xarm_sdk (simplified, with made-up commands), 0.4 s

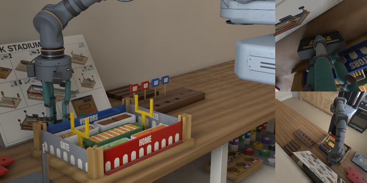R 626 330 50, 1 0 -100, 26 -97 1, 32. Base. Camera -331 953 456, 68 -68 -27, -71 -71 0
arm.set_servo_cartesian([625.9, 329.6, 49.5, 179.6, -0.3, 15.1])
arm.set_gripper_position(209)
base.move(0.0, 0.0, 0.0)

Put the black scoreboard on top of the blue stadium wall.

arm.set_servo_cartesian([626.0, 329.6, 49.6, 179.7, -0.3, 15.1])
arm.set_gripper_position(169)
